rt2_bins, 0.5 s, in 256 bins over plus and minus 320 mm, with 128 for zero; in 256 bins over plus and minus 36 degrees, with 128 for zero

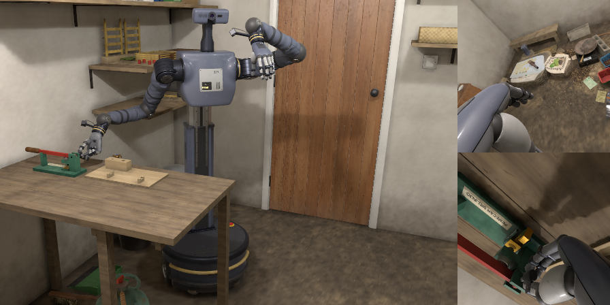R 182 -660 890, 80 -60 -7, -6 3 -100, 9, tips 15 35 124, 23 60 125, 5 58 125, -10 43 56, -22 42 51. L 560 69 1280, 0 0 -100, -100 0 0, 96, tips 15 12 123, 21 -106 124, 4 -106 125, -13 -107 122, -28 -104 102. Base. Camera 2286 -678 1522, -90 32 -30, 33 94 2

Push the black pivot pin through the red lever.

0 132 125 128 128 128 128 255 128 128 128 128 128 128 128 128 128 128 128 128 128 128 128 128 128 128 128 128 128 0 128 128 128 128 128 128 128 128 128 128 128 128 128 128 128 128 128 128
